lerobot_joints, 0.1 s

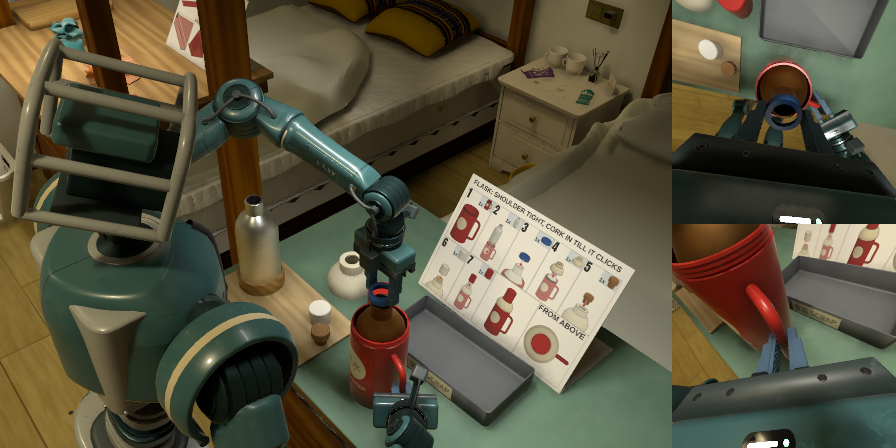R joints -16 38 -7 116 70 -41 -44, 405 -185 108, 58 64 -50, 75 -67 0, 12. L joints 112 -5 -113 79 -62 72 75, 430 -93 284, 0 -1 -100, 0 -100 1, 48. Torso joints 489. Base. Camera -194 -727 1156, 49 60 -63, 77 -63 0
{"right_j1.pos": -16.0, "right_j2.pos": 37.6, "right_j3.pos": -7.1, "right_j4.pos": 116.3, "right_j5.pos": 70.2, "right_j6.pos": -41.1, "right_j7.pos": -44.2, "right_grip.pos": 11, "left_j1.pos": 112.3, "left_j2.pos": -5.2, "left_j3.pos": -112.5, "left_j4.pos": 78.5, "left_j5.pos": -62.0, "left_j6.pos": 71.9, "left_j7.pos": 74.9, "left_grip.pos": 44, "t1.pos": 489.5, "forward.pos": 0.0, "left.pos": 0.0, "turn_left.pos": 0.0}

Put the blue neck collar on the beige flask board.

{"right_j1.pos": -16.0, "right_j2.pos": 37.6, "right_j3.pos": -7.1, "right_j4.pos": 116.3, "right_j5.pos": 69.9, "right_j6.pos": -41.0, "right_j7.pos": -44.3, "right_grip.pos": 0, "left_j1.pos": 113.7, "left_j2.pos": -4.9, "left_j3.pos": -111.2, "left_j4.pos": 78.0, "left_j5.pos": -60.9, "left_j6.pos": 73.9, "left_j7.pos": 74.4, "left_grip.pos": 35, "t1.pos": 489.3, "forward.pos": 0.0, "left.pos": 0.1, "turn_left.pos": 0.0}
